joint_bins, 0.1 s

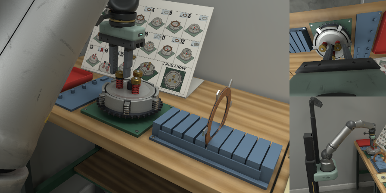R joints 5 37 40 81 -24 70 -142, 581 204 109, 0 0 -100, 1 100 0, 32. Torso joints 441. Camera 23 -224 372, 77 48 -43, 55 -83 7

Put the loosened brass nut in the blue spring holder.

122 126 119 128 134 126 167 75 128
